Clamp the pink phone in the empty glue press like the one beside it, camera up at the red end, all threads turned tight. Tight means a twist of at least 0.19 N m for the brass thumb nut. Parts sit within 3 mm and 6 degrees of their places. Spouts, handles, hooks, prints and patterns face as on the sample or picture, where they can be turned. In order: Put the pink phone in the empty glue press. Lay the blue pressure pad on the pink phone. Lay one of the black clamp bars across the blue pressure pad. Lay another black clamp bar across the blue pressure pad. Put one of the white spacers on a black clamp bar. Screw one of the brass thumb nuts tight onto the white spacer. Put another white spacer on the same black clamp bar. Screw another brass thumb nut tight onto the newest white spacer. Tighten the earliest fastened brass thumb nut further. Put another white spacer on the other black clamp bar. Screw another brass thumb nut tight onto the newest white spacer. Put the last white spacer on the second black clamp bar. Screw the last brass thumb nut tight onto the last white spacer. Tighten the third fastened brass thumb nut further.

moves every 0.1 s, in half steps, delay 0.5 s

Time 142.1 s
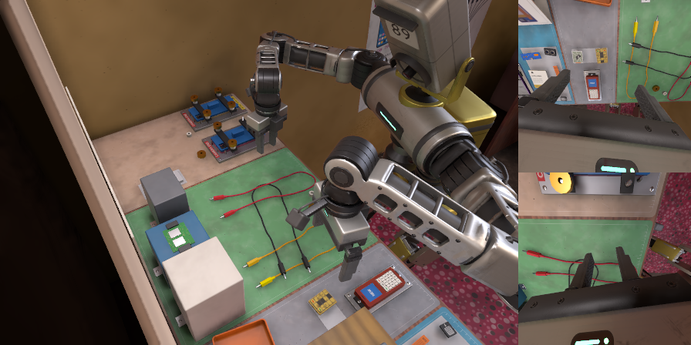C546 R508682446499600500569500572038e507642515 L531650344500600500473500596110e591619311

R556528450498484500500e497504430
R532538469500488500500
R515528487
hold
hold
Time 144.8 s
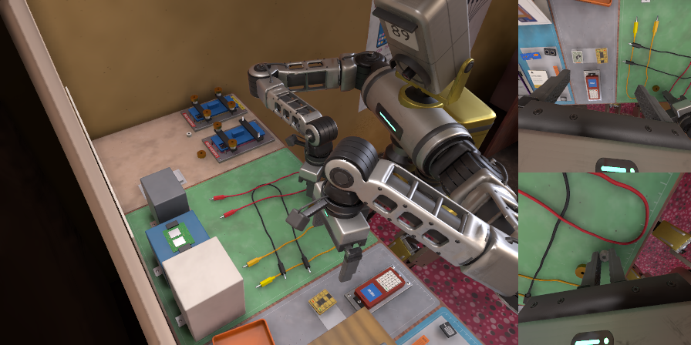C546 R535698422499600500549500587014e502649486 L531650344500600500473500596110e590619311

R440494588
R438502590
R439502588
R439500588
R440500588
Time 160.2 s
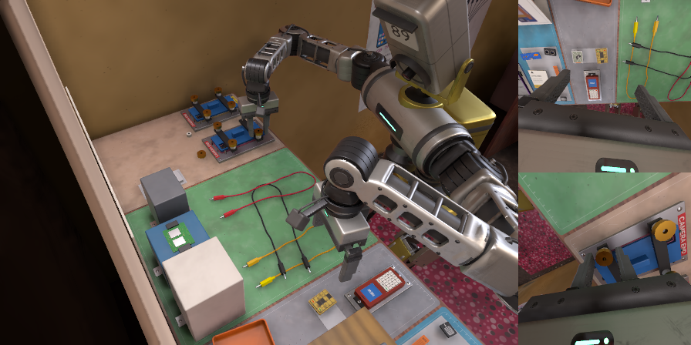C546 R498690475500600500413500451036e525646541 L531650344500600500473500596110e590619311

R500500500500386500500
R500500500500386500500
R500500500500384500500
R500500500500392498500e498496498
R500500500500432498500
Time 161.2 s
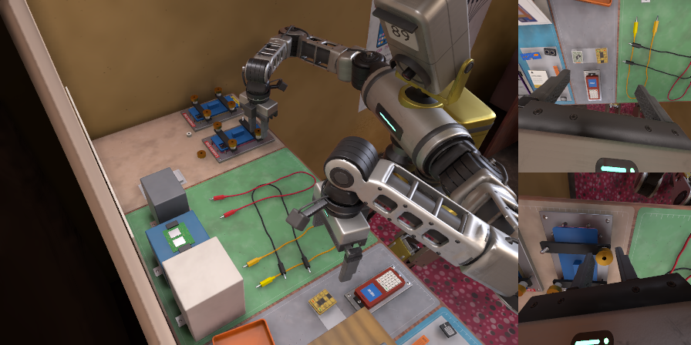C546 R498690475500600501579500439036e525647541 L531650344500600500473500596110e590619311

R500500500500614500500
R500500500500614500500
R500500500500614502500e500494500
R500500500500614502500
R500500500500616500500
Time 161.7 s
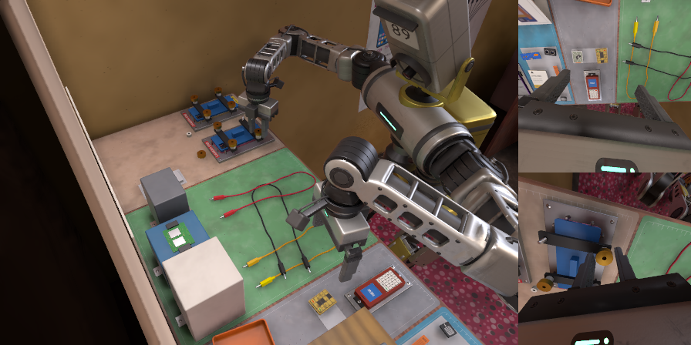C546 R498690475500600501578500438027e525647541 L531650344500600500473500596110e590619311

R500500498500616500500
R500500498500614500500
R500500498500614500500
R500500498500614500500e498494498
R500500498500614500500
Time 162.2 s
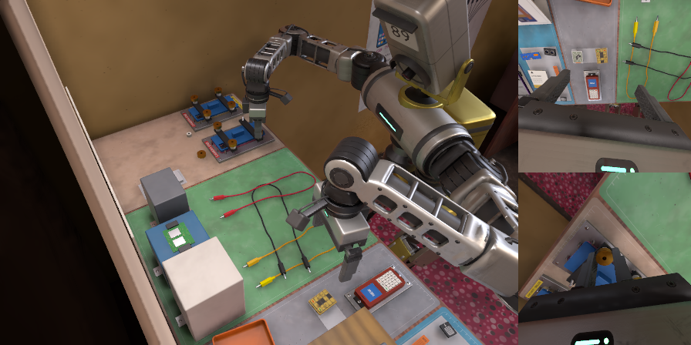C546 R498690475500600500476500403026e525646541 L531650344500600500473500596110e590619311

R500500498500614500500
R500500498500616500500
R500500498500616500500
R498500498500614500500e497494495
R498498498500614500500
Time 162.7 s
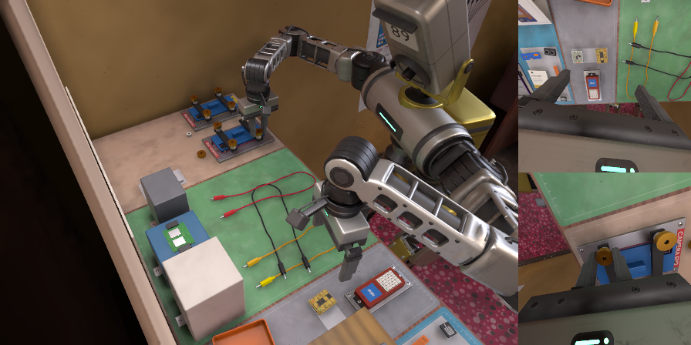C546 R498690475501600500404501472026e525646541 L531650344500600500473500596110e590619311

R498498498500614500500
R498498498500614500500
R498498498500614500500
R498498498500616500500
R498498500500616500500e498496498
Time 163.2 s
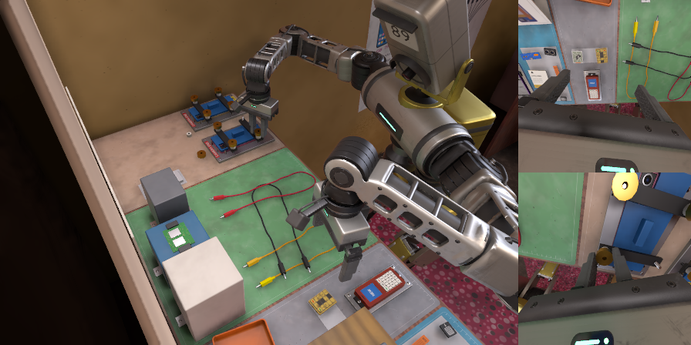C546 R498690475500600500428500569026e525646541 L531650344500600500473500596110e590619311

R498498500500614500500
R498498500500614500500
R498498500500614500500
R498498500500616500500e500494502
R498498500500616500500
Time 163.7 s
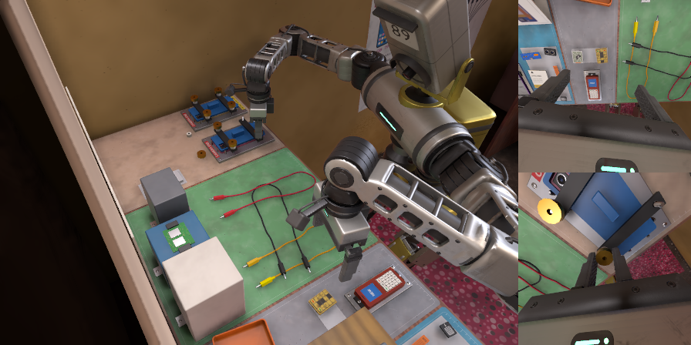C546 R498690475500600500524500597026e525646541 L531650344500600500473500596110e590619311

R500498500500608500500
R500498500500568500500
R500498500500526500500
hold
hold
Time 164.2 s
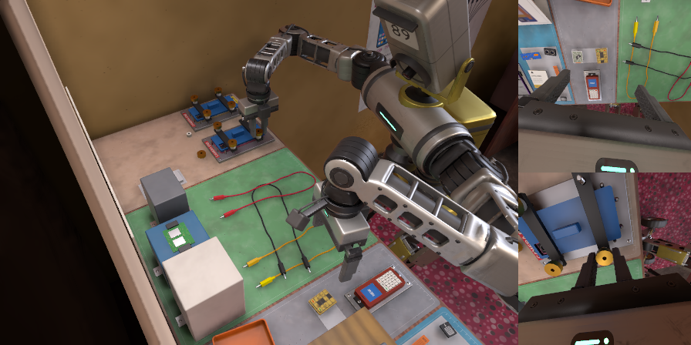C546 R498690475500600500593500538026e525646541 L531650344500600500473500596110e590619311

hold
hold
hold
R500496500
hold
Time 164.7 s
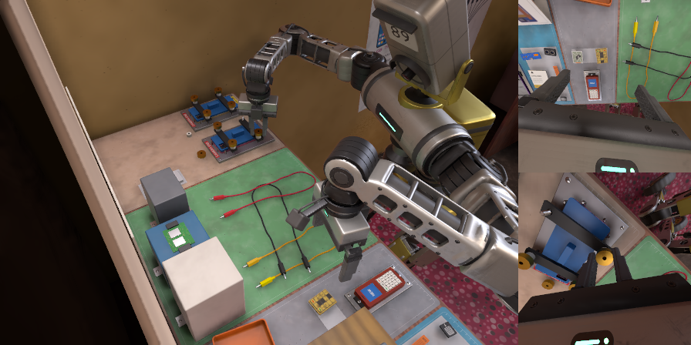C546 R498690475500600500599500487026e525646541 L531650344500600500473500596110e590619311

hold
R500496500500454500510
R500496500500406500500
R500496500500386500500
R500502500500386498500e498496498
R500502500500386498500
R500500500500386500500
R500500500500386500500
R500500500500384500500
R500500500500384500500
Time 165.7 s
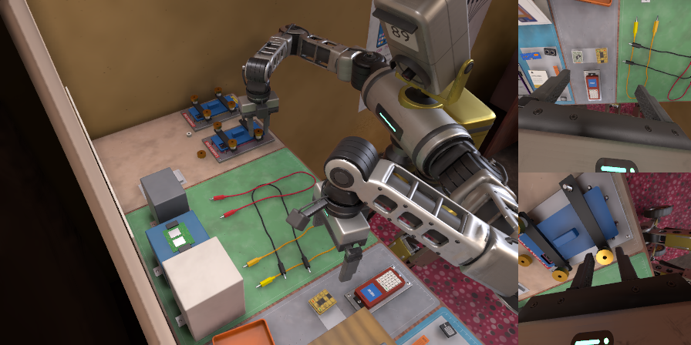C546 R498690475500600500587500549036e525646541 L531650344500600500473500596110e590619311

R500500500500386500500e498496498
R500500500500386500500
R500500500500386500500
R502500502500386500500
R500500500500386500500
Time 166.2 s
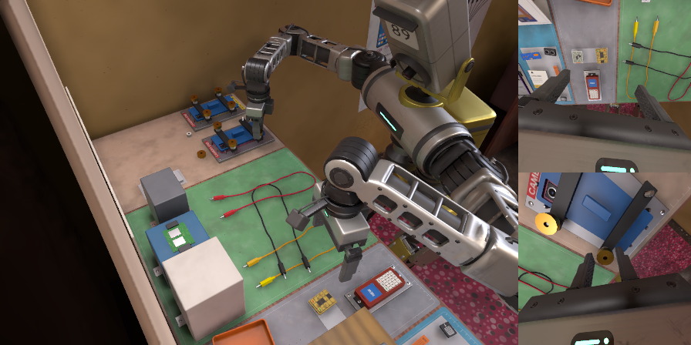C546 R498690475500600500501500600036e525646541 L531650344500600500473500596110e590619311

R500500500500386500500
R500500500500384500500e498496498
R500500500500384500500
R500500500500386500500
R500500500500386500500
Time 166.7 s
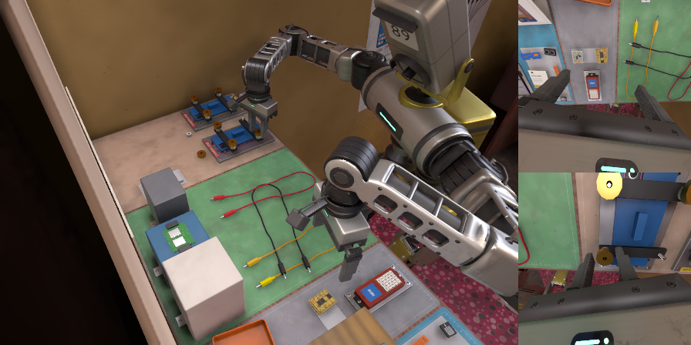C546 R498690475500600500420500560036e525646541 L531650344500600500473500596110e590619311

R500500500500386500500
R500500500500386500500e498496498
R500500500500386500500
R500500500500386500500
R500500500500386500500
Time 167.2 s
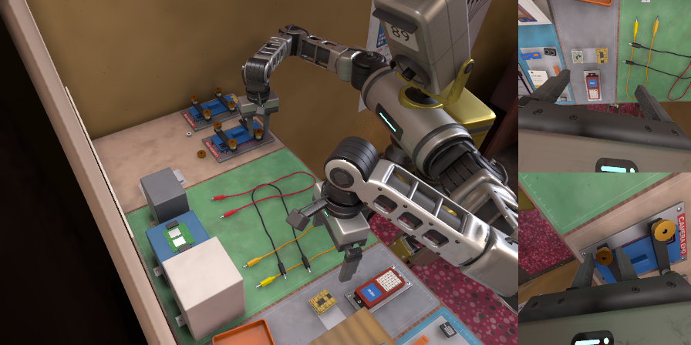C546 R498690475501600500413501451036e525647541 L531650344500600500473500596110e590619311

R500500500500384500500
R500500500500384500500e500496500
R500500500500386500500
R500500500500394500500
R500500500500432500500
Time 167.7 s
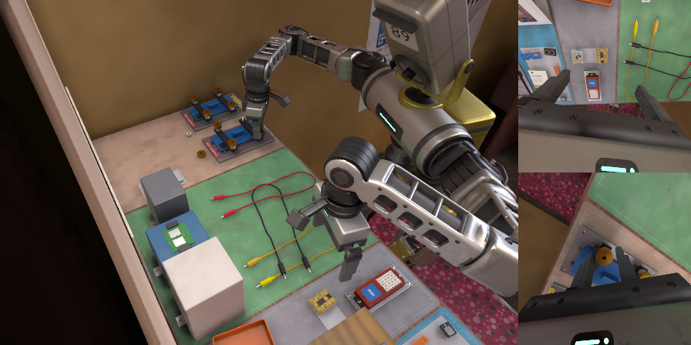C546 R498690475501600500488500401036e525647541 L531650344500600500473500596110e590619311

R500500500500474500500
hold
hold
hold
hold
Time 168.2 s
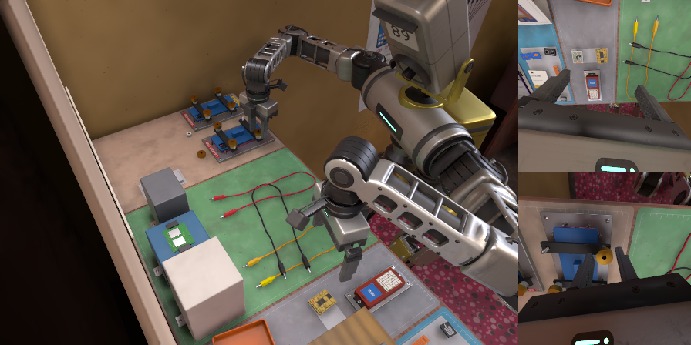C546 R498690475500600501583500444036e525647541 L531650344500600500473500596110e590619311

hold
R500502500
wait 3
R500500500500546500464
R500500500500592500500
R500500500500612500500
R500500500500614500500e500494500
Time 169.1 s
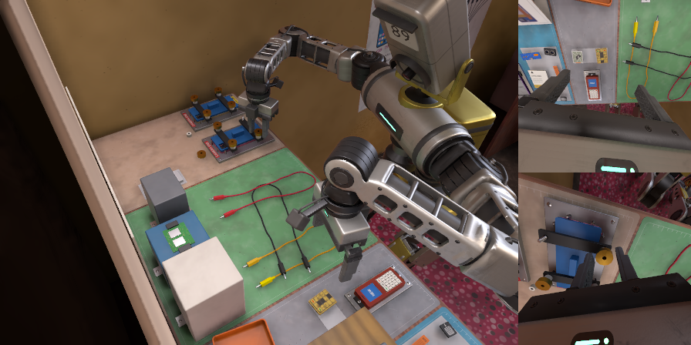C546 R498690475500600501585500448036e525647541 L531650344500600500473500596110e590619311

R500500500500614500500
R500500500500614502500
R500500500500616502500
R500500500500616502500
R500500500500614502500
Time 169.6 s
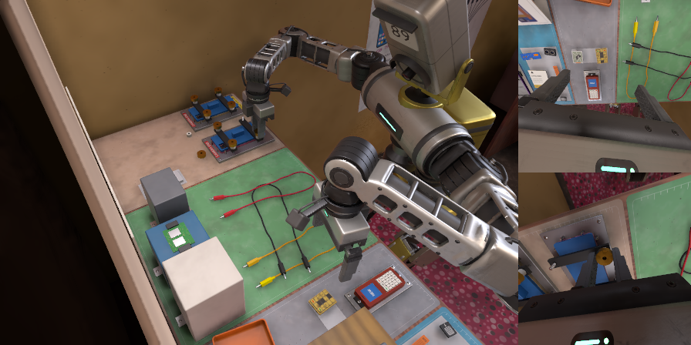C546 R498690475500600501538500407026e525647541 L531650344500600500473500596110e590619311

R500500500500614502500e502494502
R500500498500614502500
R500500498500614502500
R500500498500614502500
R500498500502614502500
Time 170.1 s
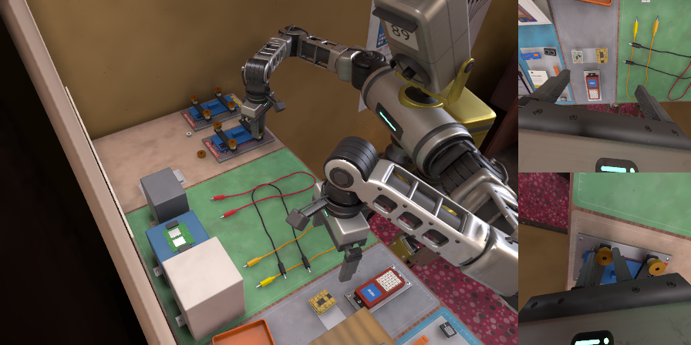C546 R498690475501600500431501428026e525647541 L531650344500600500473500596110e590619311

R498498500502614500500
R498498500502614500500e500494502
R498498500502616502500
R498498500502616502500
R498498500502614500500
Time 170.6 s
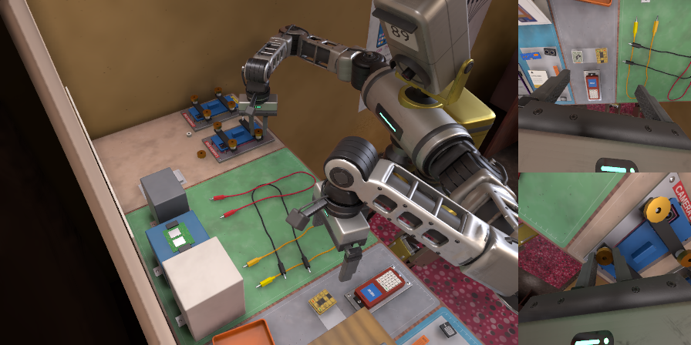C546 R498690475501600500403501524026e525647541 L531650344500600500473500596110e590619311

R498498500502614500500
R498498500502614500500
R498498500502614500500e498494500
R498498500502616500500
R498498500502616500500
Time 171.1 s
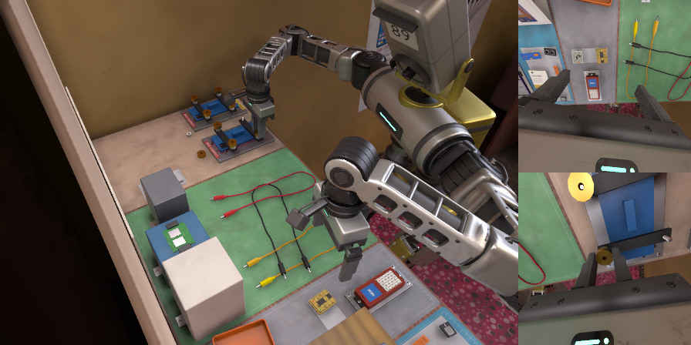C546 R498690475501600500462501593026e525646541 L531650344500600500473500596110e590619311

R498498500502614500500
R498498500502614500500
R498498500502614500500e496496497
R500498500500606500500
R500498500500568498500
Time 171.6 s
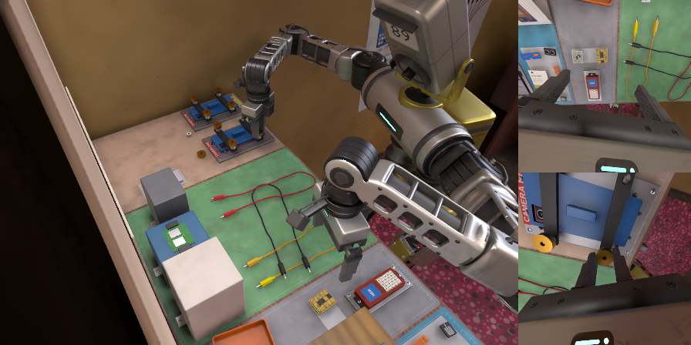C546 R498690475500600500569500572026e525646541 L531650344500600500473500596110e590619311

R500498500500526498500
hold
hold
R500498500500454498510
R500498500500408498500
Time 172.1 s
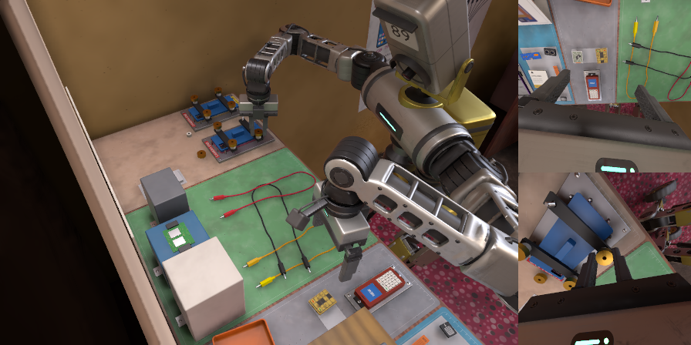C546 R498690475500600500600500490026e525646541 L531650344500600500473500596110e590619311

R500498500500388498500
R500500500500386500500e500496500
R500500500500386500500
R500500502500386500500
R500502500500386500500
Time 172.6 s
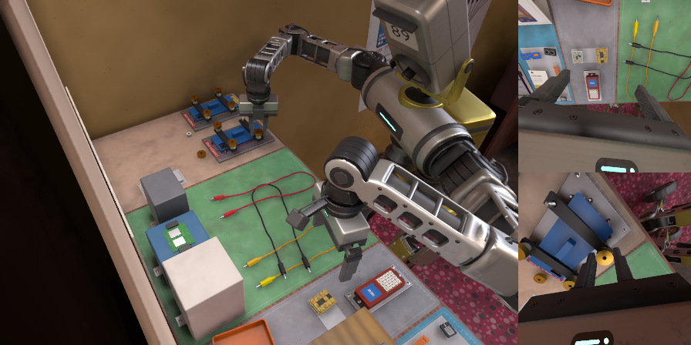C546 R498690475500600500598500520036e525646541 L531650344500600500473500596110e590619311

R500500500500386500500
R500500500502384500500e500496502
R500500500502384500500
R500500500500386500500
R500500500500386498500
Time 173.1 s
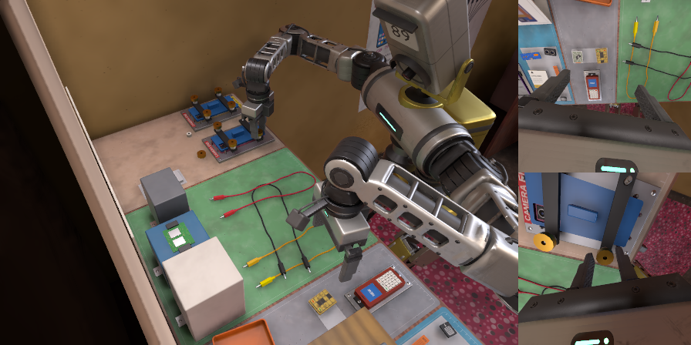C546 R498690475500600500532500595036e525646541 L531650344500600500473500596110e590619311

R500500500500386500500
R500500500500386500500
R500500500500386500500e500496500
R500500500500386500500
R500500500500386500500
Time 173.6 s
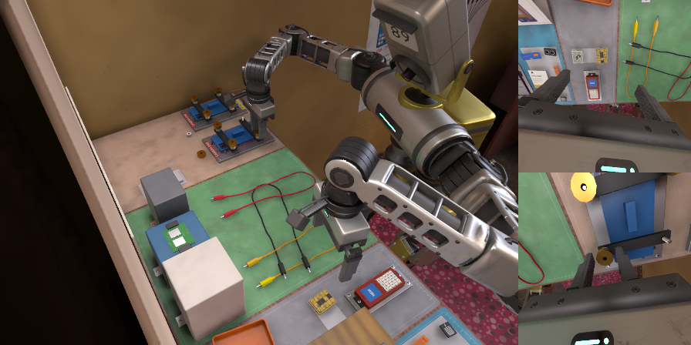C546 R498690475500600500434500575036e525646541 L531650344500600500473500596110e590619311

R500500500500386500500
R500500500500386500500
R500500500500386500500
R500500500500386500500e500496500
R500500500500384500500
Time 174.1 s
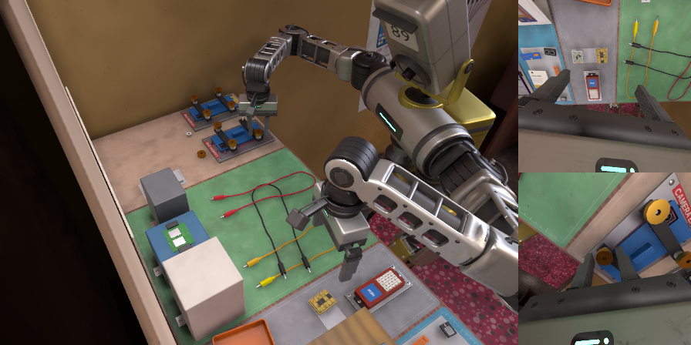C546 R498690475500600500402500481036e525646541 L531650344500600500473500596110e590619311

R500500500500384500500
R500500500500386500500
R500500500500386500500
R500500500500386500500
R500500500500386500500e500494500
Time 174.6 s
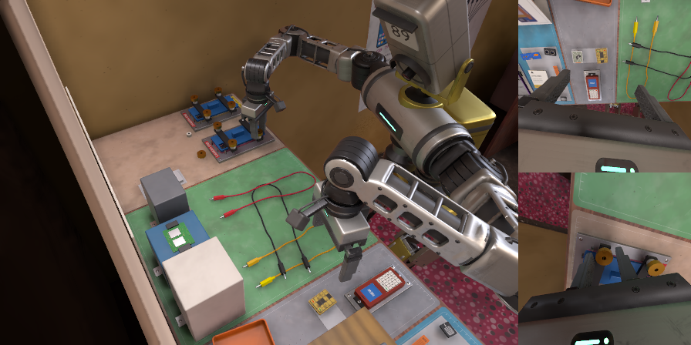C546 R498690475501600500458500409036e525647541 L531650344500600500473500596110e590619311

R500500500500394500500
R500500500500432500500
R500500500500474500500
hold
hold
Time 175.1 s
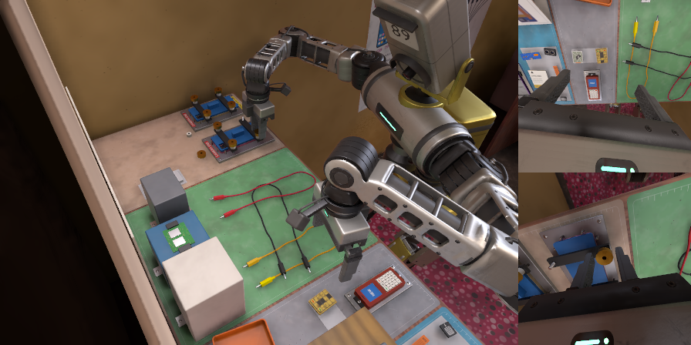C546 R498690475500600500558500418036e525647541 L531650344500600500473500596110e590619311

R500500500500546500464
R500500500500594500500
R500500500500614500500
R500500500500614500500
R500500500500614500500e500494500
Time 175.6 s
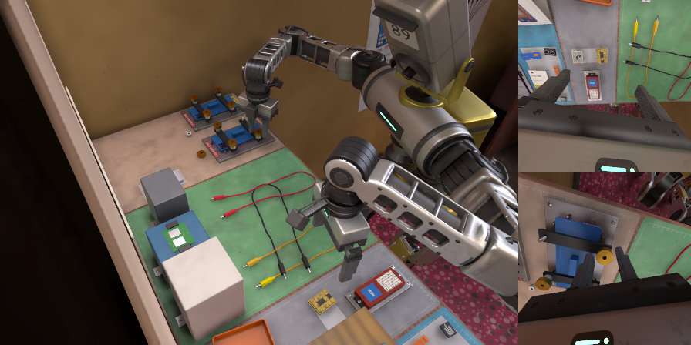C546 R498690475500600500585500448036e525647541 L531650344500600500473500596110e590619311

R500500500500614500500
R500500500500614502500
R500500500500616502500
R500500500500616500500
R500500500500614500500
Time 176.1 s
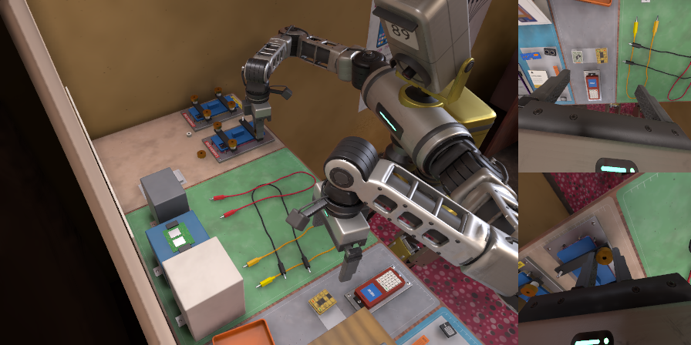C546 R498690475501600500517500402026e525647541 L531650344500600500473500596110e590619311

R500500498500614500500e500492502
R500500498500614500500
R500500498500614500500
R500500498500614500500
R500500498502616500500
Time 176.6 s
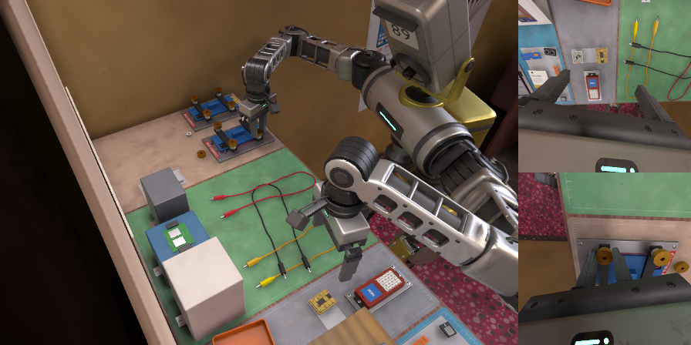C546 R498690475501600500423501436026e525647541 L531650344500600500473500596110e590619311

R498500498502616500500
R498500498500614500500
R498500500500614502500
R498500500500614502500e500496498
R498500500502616500500
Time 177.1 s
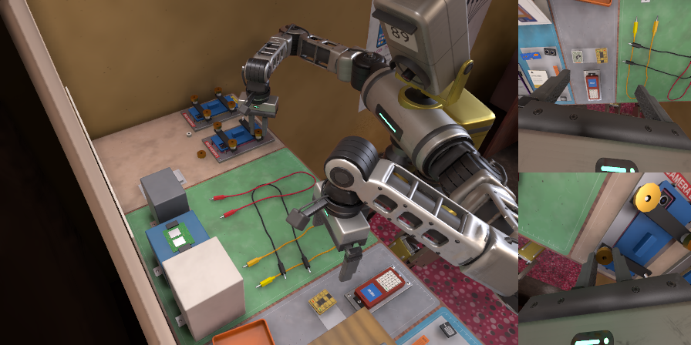C546 R498690475501600500406501534026e525646541 L531650344500600500473500596110e590619311

R498500500502616500500
R498498500502614500500
R498498500502614500500e496494497
R498498500502614500500
R498498500502616500500
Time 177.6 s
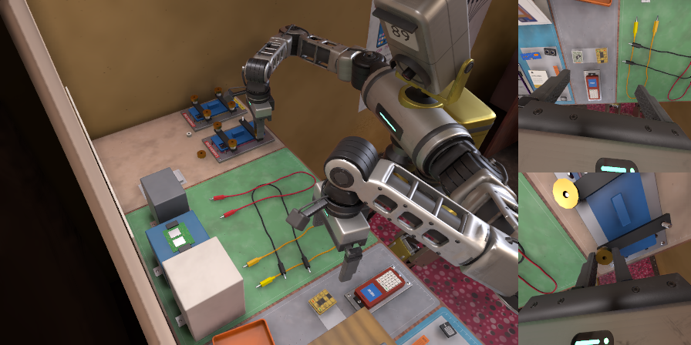C546 R498690475501600500493500600026e525646541 L531650344500600500473500596110e590619311

R498498500502616500500
R498498500502614500500
R500498500502606500500
R500498500500568500500e500494500
R500498500500526500500
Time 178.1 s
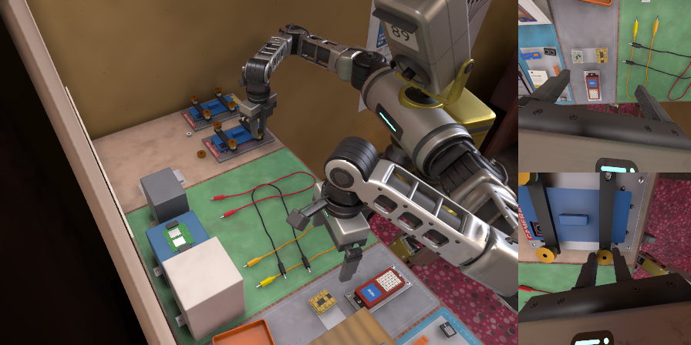C546 R498690475500600500583500556026e525646541 L531650344500600500473500596110e590619311

hold
hold
hold
hold
hold
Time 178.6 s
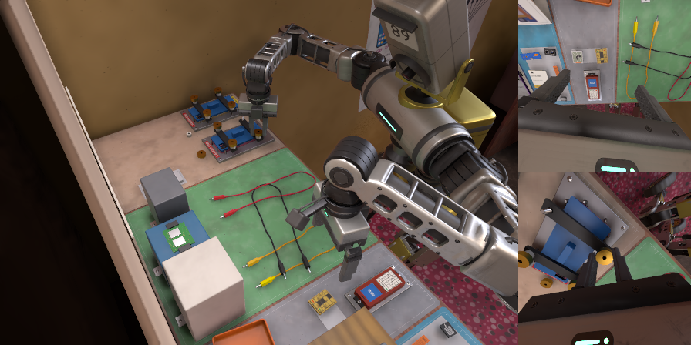C546 R498690475500600500599500487026e525645541 L531650344500600500473500596110e590619311

R500496500
hold
hold
R500496500500500500512
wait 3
R500492500
R500474500
R477464506
R441466513
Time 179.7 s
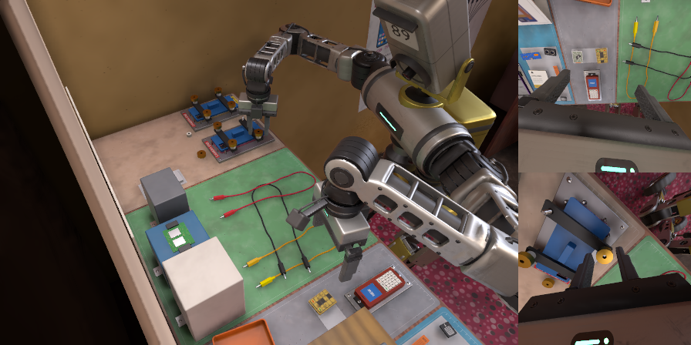C546 R498690475500600500599500487038e525645541 L531650344500600500473500596110e590619311

R413478520
R400490522
R398498523
R398502523
R398502523e469492461
R398502521e466490455
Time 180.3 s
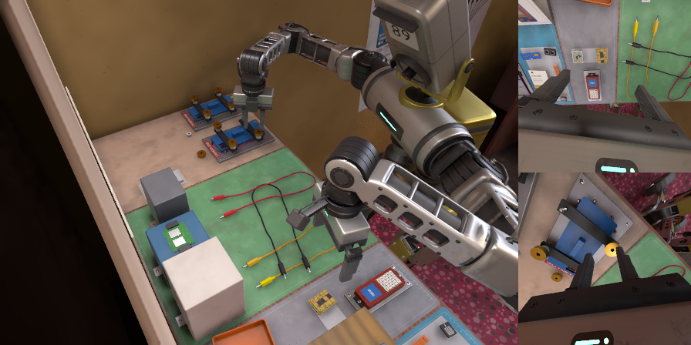C546 R490683477500600500599500487038e523644538 L531650344500600500473500596110e590619311

R398504521502498502500e464492444
R398510521e464494434
R413522520e467498439
R441536513e480508455
R468534508e490510478
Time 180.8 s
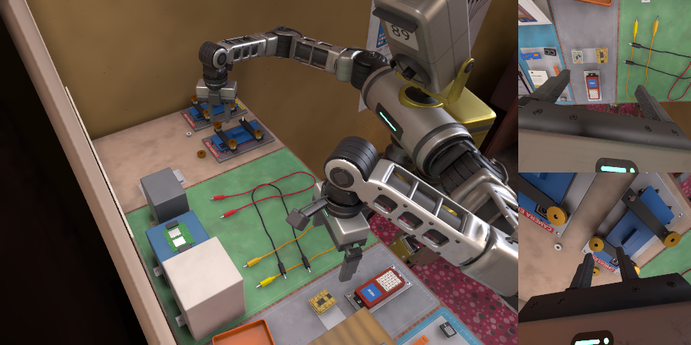C546 R463682483501600500599499487038e514643528 L531650344500600500473500596110e590619311

R487520504e497506493
hold
hold
hold
hold
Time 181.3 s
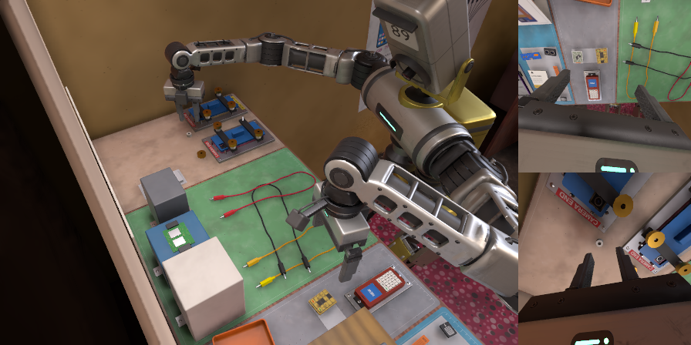C546 R443686487501600500599499488038e508642516 L531650344500600500473500596110e590619311

hold
R500502500
hold
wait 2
R498528498498500500490
R498556498
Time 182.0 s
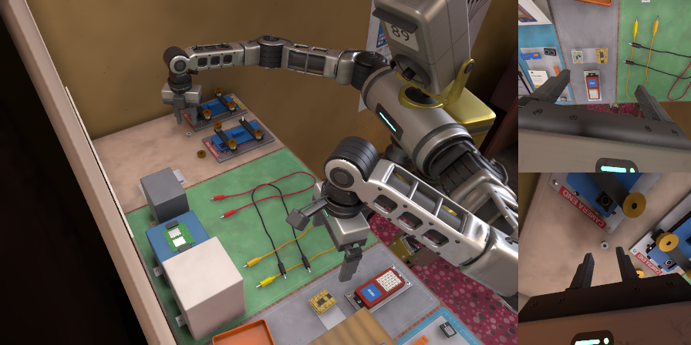C546 R441689488500600500599500488038e507643515 L531650344500600500473500596110e590619311

R498562498
R500544498
R500524500
hold
hold
hold
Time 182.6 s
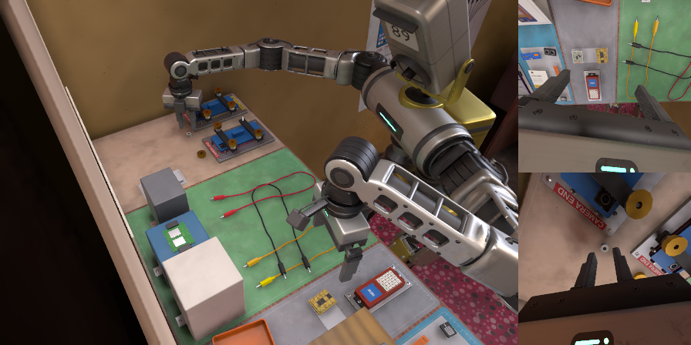C546 R441697487500600500599500488028e508647515 L531650344500600500473500596110e590619311

R500500500500500500472
hold
hold
hold
R500488500
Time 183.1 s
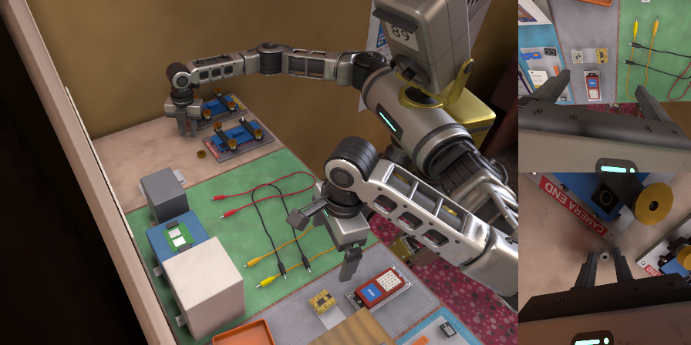C546 R441701487500600500599500488028e508649515 L531650344500600500473500596110e590619311

R500468500
R510440502
R526416505
R551420510e523468551
R580446517e541480573
R602476521
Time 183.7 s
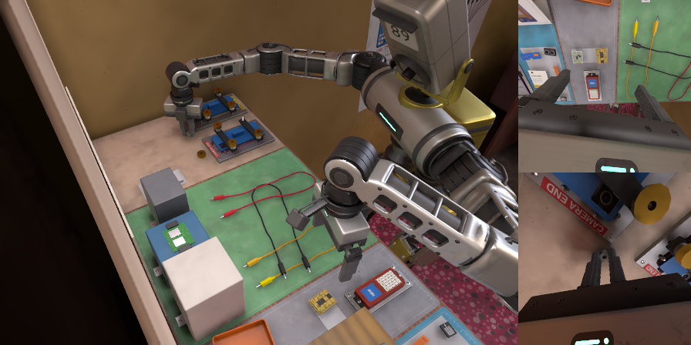C546 R441698487500600499599500488014e508648515 L531650344500600500473500596110e590619311

R612492523
R614500524
R614506524
R598514519
R573526514
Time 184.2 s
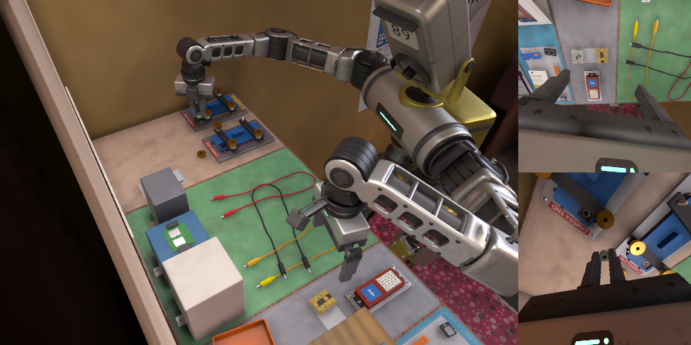C546 R454683490499600500599501488014e513642526 L531651344500600500473500596110e590619311

R543528508
R520516504
hold
hold
hold
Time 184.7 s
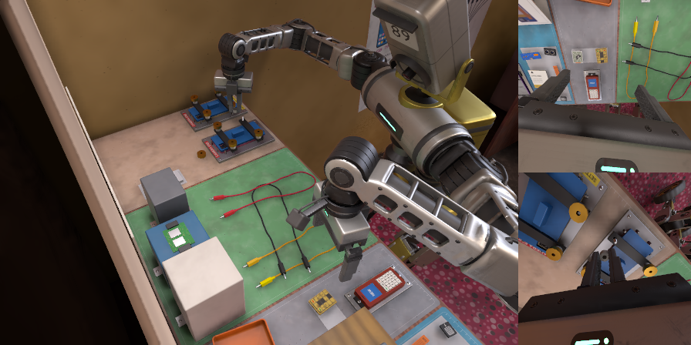C546 R482684496499600500599501488014e530644545 L531650344500600500473500596110e590619311

R498506500
R498510500
R500512500
R500512500
R500518500
R500524500
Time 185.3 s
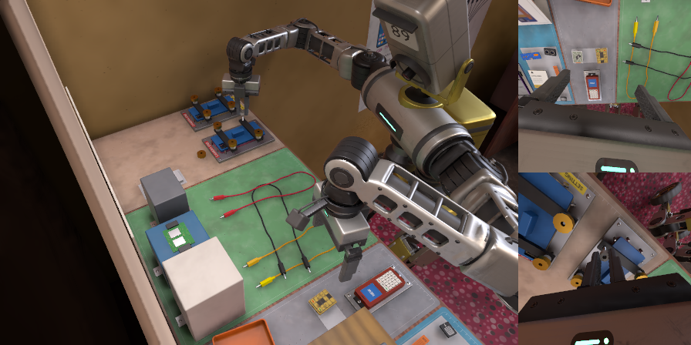C546 R485686497500600499599500488014e534644548 L531650344500600500473500596110e590619311

R500522500
R500514500
R500506500
hold
hold
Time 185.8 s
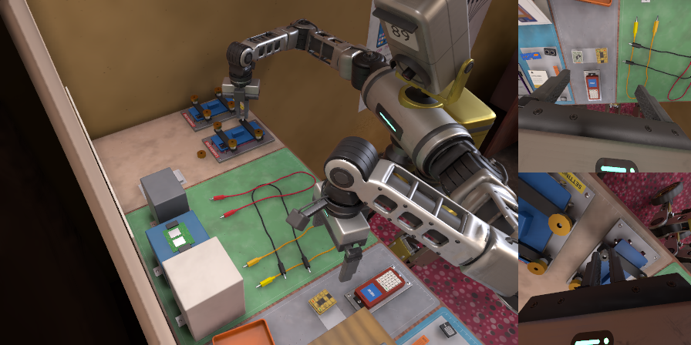C546 R485691497500600499599500488014e535645549 L531650344500600500473500596110e590619311

R500502500500500500516
hold
hold
hold
R500490500
R500474500
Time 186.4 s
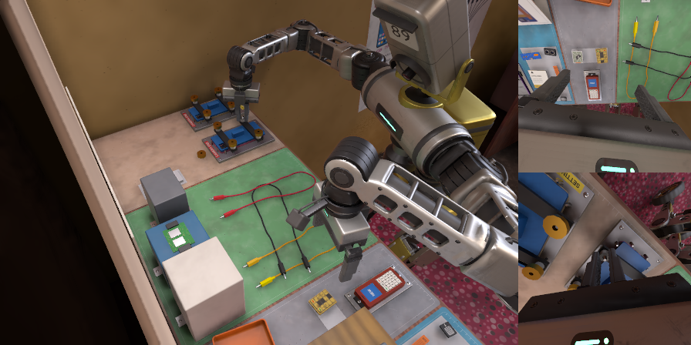C546 R485693497500600499599500488020e535646549 L531650344500600500473500596110e590619311

R493460493500482500500
R481458480500452500500e471488480
R469468468500426500500e459486472
R461482458502412500500e453494460
R458492453502406500500
R458498453500404500500
